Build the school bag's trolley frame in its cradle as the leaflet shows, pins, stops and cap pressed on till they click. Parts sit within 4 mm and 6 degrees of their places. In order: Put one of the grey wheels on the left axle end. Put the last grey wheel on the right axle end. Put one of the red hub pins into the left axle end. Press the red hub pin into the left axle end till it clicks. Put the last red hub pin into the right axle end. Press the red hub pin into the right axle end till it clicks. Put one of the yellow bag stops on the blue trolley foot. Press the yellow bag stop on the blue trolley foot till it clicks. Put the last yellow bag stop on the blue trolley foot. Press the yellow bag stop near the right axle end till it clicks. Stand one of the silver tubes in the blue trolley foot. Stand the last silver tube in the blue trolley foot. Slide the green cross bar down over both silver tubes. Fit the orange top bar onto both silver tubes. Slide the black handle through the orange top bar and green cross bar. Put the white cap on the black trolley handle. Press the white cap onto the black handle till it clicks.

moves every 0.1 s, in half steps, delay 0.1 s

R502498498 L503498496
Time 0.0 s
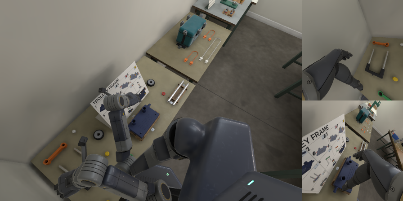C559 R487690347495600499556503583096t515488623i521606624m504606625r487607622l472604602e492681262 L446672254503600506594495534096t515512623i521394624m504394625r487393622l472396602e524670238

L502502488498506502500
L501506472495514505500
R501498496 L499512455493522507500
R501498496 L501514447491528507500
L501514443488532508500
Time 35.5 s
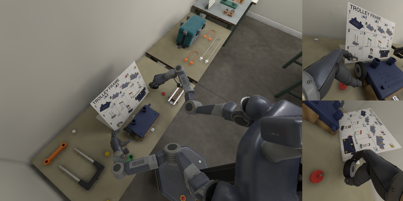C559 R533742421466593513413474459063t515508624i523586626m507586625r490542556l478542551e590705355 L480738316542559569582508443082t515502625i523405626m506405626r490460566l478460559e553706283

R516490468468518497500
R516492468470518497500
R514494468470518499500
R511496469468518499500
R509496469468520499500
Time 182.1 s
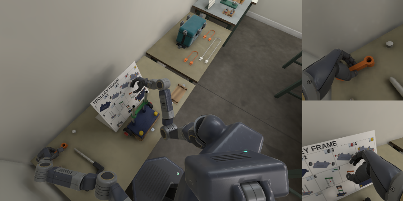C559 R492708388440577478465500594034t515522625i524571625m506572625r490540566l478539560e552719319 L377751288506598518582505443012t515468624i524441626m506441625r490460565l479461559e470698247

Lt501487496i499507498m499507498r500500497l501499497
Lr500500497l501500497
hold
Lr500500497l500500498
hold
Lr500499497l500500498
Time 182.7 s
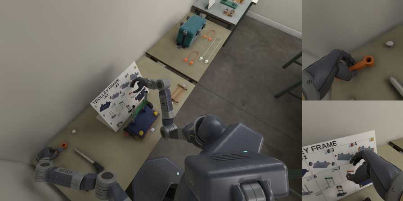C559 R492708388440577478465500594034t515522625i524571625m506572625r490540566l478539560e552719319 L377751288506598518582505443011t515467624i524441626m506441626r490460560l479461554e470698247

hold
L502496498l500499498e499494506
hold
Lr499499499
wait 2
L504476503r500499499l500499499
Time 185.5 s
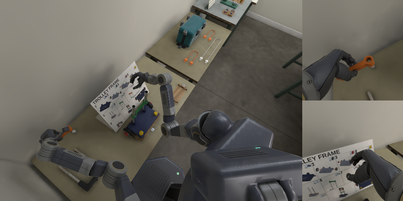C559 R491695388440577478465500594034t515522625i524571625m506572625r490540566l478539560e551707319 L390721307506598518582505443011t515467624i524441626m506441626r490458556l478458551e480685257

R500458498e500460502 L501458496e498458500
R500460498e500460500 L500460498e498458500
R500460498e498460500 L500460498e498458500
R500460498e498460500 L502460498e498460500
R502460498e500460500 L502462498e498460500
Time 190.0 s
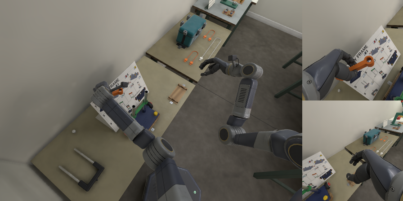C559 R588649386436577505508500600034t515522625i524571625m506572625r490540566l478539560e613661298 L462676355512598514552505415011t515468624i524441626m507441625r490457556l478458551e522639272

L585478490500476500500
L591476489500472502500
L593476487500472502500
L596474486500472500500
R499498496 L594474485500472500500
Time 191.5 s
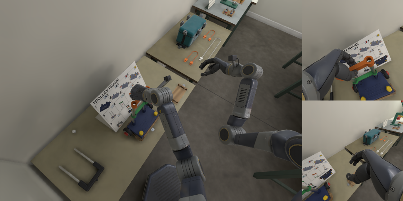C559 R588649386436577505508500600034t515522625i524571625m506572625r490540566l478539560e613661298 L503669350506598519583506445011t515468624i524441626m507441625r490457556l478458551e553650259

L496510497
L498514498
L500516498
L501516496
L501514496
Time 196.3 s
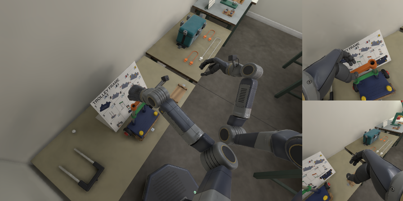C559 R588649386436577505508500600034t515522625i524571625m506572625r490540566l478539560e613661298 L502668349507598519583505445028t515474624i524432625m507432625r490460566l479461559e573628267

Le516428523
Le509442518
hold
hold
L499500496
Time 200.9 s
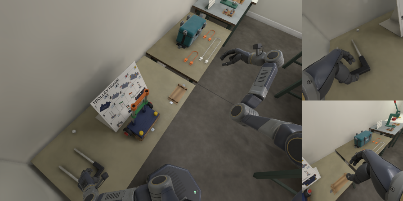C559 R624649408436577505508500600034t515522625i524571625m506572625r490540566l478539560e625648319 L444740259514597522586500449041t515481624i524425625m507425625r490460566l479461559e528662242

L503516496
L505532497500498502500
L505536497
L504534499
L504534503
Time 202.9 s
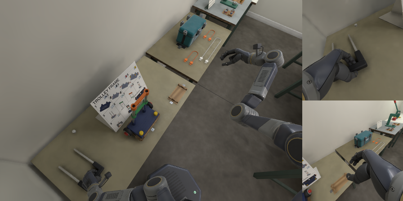C559 R624649408436577505508500600034t515522625i524571625m506572625r490540566l478539560e625648319 L445752260513597522586500450018t515470624i523437625m506437625r490460563l479461557e524662241

Lr500500497l500500498
Lr500500497l500500498
L500494498
L502470498r500499497l500499498e515498507
L502442500498502500500
L505426509493510503500
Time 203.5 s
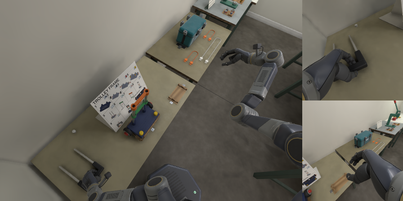C559 R624649408436577505508500600034t515522625i524571625m506572625r490540566l478539560e625648319 L445750260513597522586500450018t515470624i523437625m507437625r491460559l479460554e526662241

L509418518489518506500t502474490r499499499l500499498
L514420527486526510500e535502500
L515428529484530511500
L515432531482530511500r500499499
L515432531480530509500
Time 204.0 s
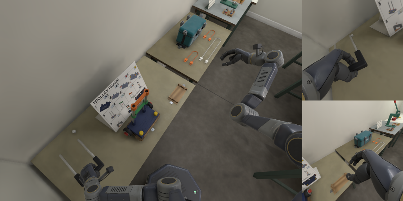C559 R624649408436577505508500600034t515522625i524571625m506572625r490540566l478539560e625648319 L448729265509599509576499435018t515470624i523437625m507436626r490459557l478459551e536663240

L515434531480530509500
L515434531482530511500e506494513
L515432531482532511500
L515432531482532511500m498514493r500499499
L515432529482530511500
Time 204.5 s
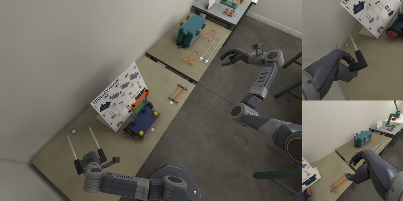C559 R624649408436577505508500600034t515522625i524571625m506572625r490540566l478539560e625648319 L452711273499599488554491416018t515470624i523437625m507436626r490458556l478459551e539662242

L517434529480528511500
L515434529480530513500
L515432529482530513500e499486530
L515432529482528513500e498484534
L517434529482528513500e497484530
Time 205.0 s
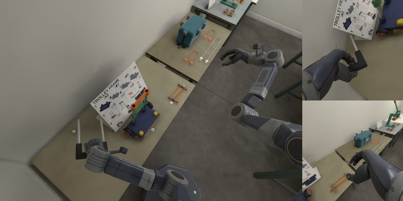C559 R624649408436577505508500600034t515522625i524571625m506572625r490540566l478539560e625648319 L455692281482594472530479407018t514470624i523437625m505436626r490457556l478459551e539660247

L518434527482530513500e497484530
L516434527482530513500e497482530
L516432527481528515500
L516432527481528515500
L516434527481528515500
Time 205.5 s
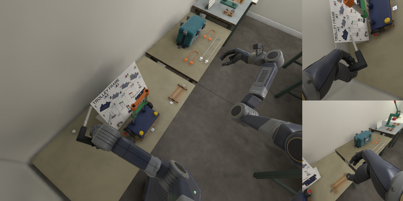C559 R624649408436577505508500600034t515522625i524571625m506572625r490540566l478539560e625648319 L459674289461584463508463407018t514470624i523437625m506436626r490457556l478459551e538656255

L516434527481526515500
L516434527481526515500
L514432525481528517500
L514432523481528517500e501476529
L514434525481528517500m500516492
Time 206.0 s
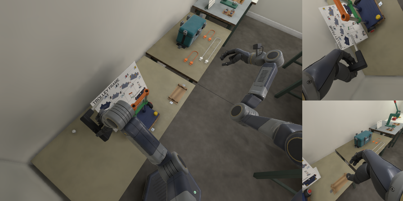C559 R624650408436577505508500600034t515522625i524571625m506572625r490540566l478539560e625648319 L463655297439569462491446416018t513470624i523437625m506436626r490457556l478459551e537650262

L516434525481528515500
L514434523481526517500
L514434523483526517500
L514436525483528515500t505475491
L516438525481528517500
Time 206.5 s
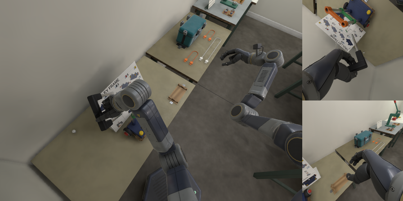C559 R624650408436577505508500600034t515522625i524571625m506572625r490540566l478539560e625648319 L466636305420551469481429432018t513470624i523437625m507436625r490457556l478459551e536644269

L518440523481526517500e514470523
L520442526481526517500e534464526
L522446528481528517500e539464523
L526450529481528517500e526474516
L527454531481526517500e512480512
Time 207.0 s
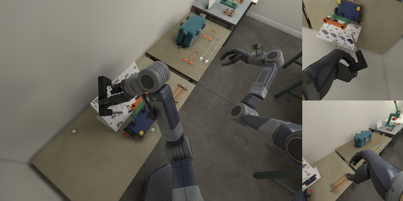C559 R624650408436577505508500600034t515522625i524571625m506572625r490540566l478539560e625648319 L471619314407533484478415452018t514470624i523437625m507436625r490457556l478459551e541636275

L529462533481526517500
L535468534481526517500
L540476537481526517500
L547486544481526517500
L558500550479526517500t506474491
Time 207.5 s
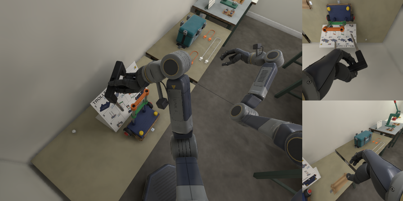C559 R624649408436577505508500600034t515522625i524571625m506572625r490540566l478539560e625648319 L480609325401515504484405475018t514470624i523437625m507436625r490457556l478459551e544633277

L566512554479526517500
L568520556479524517500
L564524553479522517500e523496496
L548528541486518512500
L529532523493512507500
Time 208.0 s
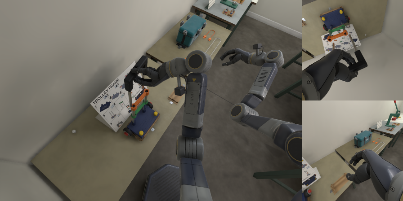C559 R624650408436577505508500600034t515522625i524571625m506572625r490540566l478539560e625648319 L498612342403502525497400498018t515470624i523437625m507437625r490457556l478459551e549633275

L511522506
L502504498500502500500
hold
hold
L499498496500500500500t503474490m499514493
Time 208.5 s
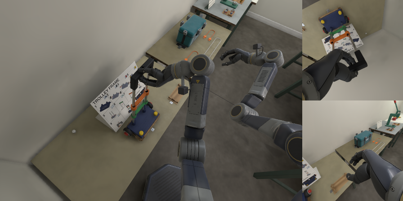C559 R624649408436577505508500600034t515522625i524571625m506572625r490540566l478539560e625648319 L502617346405500530500400502018t516470624i523437625m507437625r490457556l478459551e550634274

hold
hold
L497500491504504499500
L497504491504506499500
L499506494
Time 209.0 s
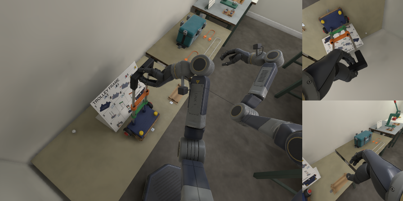C559 R624650408436577505508500600034t515522625i524571625m506572625r490540566l478539560e625648319 L502617346405500532500400501018t515470624i523437625m507437625r490457556l478459551e550635273

L499508496
L499512496
L499514496
L501514496
L501508496
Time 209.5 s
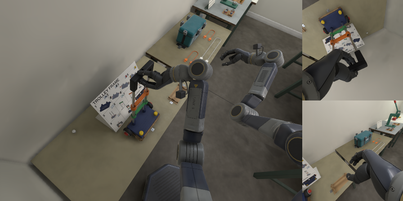C559 R624650408436577505508500600034t515522625i524571625m506572625r490540566l478539560e625648319 L502620345406500533500400501018t515470624i523437625m506437624r490457556l478459551e550638271

L499502496
hold
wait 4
L499496494
hold
hold
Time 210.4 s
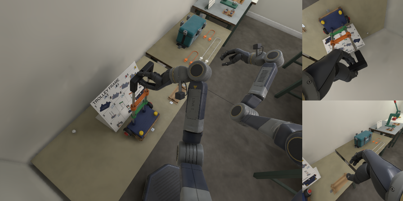C559 R624650408436577505508500600034t515522625i524571625m506572625r490540566l478539560e625648319 L502622345406500533500400501018t515470624i523437625m506437624r490457556l478459551e550638271

hold
L499524496
L499548496
L499560496
L498562498t502474490m499514494
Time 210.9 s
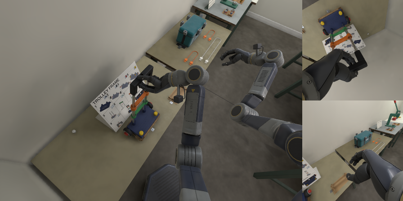C559 R624650408436577505508500600034t515522625i524571625m506572625r490540566l478539560e625648319 L502628345406500533500400501018t515470624i523437625m506437624r490457556l478459551e549641269

L500564498
L501562496502500498500
L501562496
L499562496e501516484
L498562498e503514484
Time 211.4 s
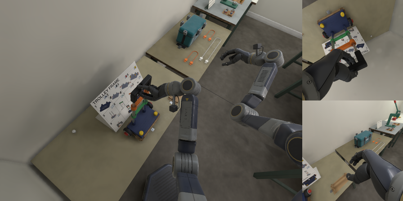C559 R624650408436577505508500600034t515522625i524571625m506572625r490540566l478539560e625648319 L502647345405500533500400500018t515470624i523437625m506437625r490457556l478459551e548648263

L500558498
L499544496
L499528496
L499512496
L499502496
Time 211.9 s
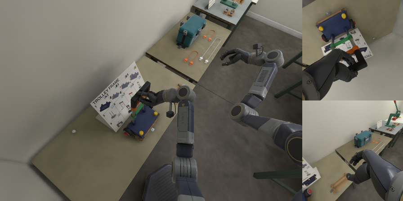C559 R624649408436577505508500600034t515522625i524571625m506572625r490540566l478539560e625648319 L502659345406500533500400500018t515470624i523437625m506437625r490457556l478459551e547651259

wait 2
Lt501486496i499507498m500507497
Lt500499500i500501500m500501500
Lt500501500i500498500m500499500
Lt500503500i500497500m500497500
Lt500503500i500496500m500496500
Lt500508500i500493500m500492500r500501502l500501501
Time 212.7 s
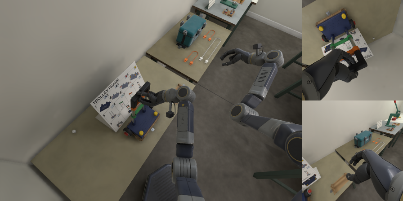C559 R624649408436577505508500600034t515522625i524571625m506572625r490540566l478539560e625648319 L501659345406500533500400500024t515473624i523434625m506434625r490457556l478459551e547651259

Li500493500r500503503l501503503
Lt500505500r500502506l500502505
Lr500501504
Lr500500503l500500503
L509500493r500500502
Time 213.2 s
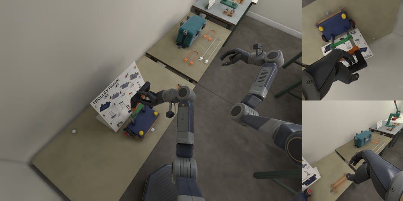C559 R624650408436577505508500600034t515522625i524571625m506572625r490540566l478539560e625648319 L501659345406500533500400500038t515480624i523427625m506427625r490460561l478461556e547651259

L524500488r500500502l501500502
L535498486r500500502
L535498486r500500502l500500502
L526498488r500500502l500500502
L512498492r500500502
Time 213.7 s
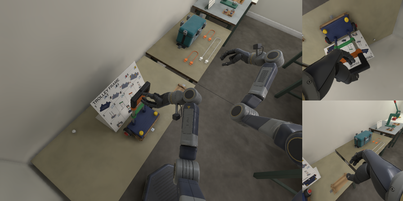C559 R624649408436577505508500600034t515522625i524571625m506572625r490540566l478539560e625648319 L509659343406500533500400500038t515480624i523427625m506427625r490460564l479461558e549652257

hold
hold
hold
L522474512
L548448526
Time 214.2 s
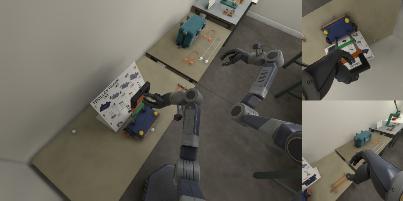C559 R624649408436577505508500600034t515522625i524571625m506572625r490540566l478539560e625648319 L510659343405501533500400500038t515480624i523427625m506427625r490460566l479461559e550652257

L563434535
L567432538
L559436534
L546446526
L526468513
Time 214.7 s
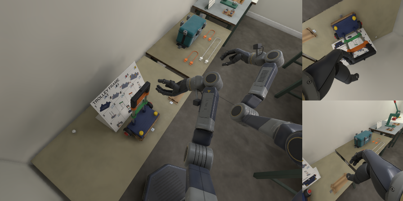C559 R624650408436577505508500600034t515522625i524571625m506572625r490540566l478539560e625648319 L527642353405500533500400500038t515480624i523427625m506427625r490460566l479461559e557638269

hold
hold
hold
hold
hold
B503500500
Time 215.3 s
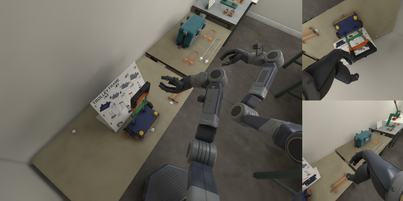C559 R624649408436577505508500600034t515522625i524571625m506572625r490540566l478539560e625648319 L529639354406500533500400500038t515480624i523427625m506427625r490460566l479461559e559634271

B511500500
B523499500
B533499500
L493504507 B541499500
B545498500
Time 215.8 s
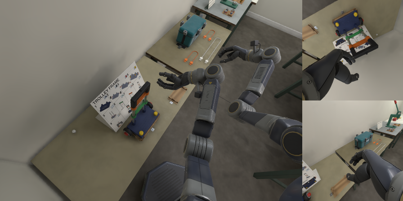C559 R620649415436576505508500600034t515522625i524571625m506572625r490540566l478539560e621648326 L525639361406500533500400500038t515480624i523427625m506427625r490460566l479461559e554634279

B546498500
B542498501
B536499500
B528499500
B518499500
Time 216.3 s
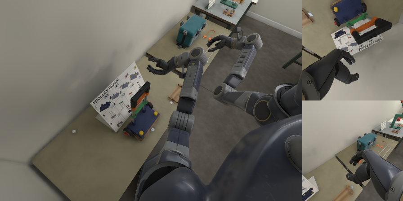C559 R608650437436577505507500600034t515522625i524571625m506572625r490540566l478539560e609648347 L513640383405501533499400500038t515480624i523427625m506427625r490460566l479461559e543634299

hold
hold
hold
hold
hold
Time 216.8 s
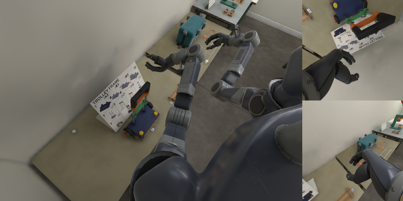C559 R607649440436577505508500600034t515522625i524571625m506572625r490540566l478539560e607648351 L512639386406500533500400500038t515480624i523427625m506427625r490460566l479461559e541634303

hold
hold
hold
hold
hold
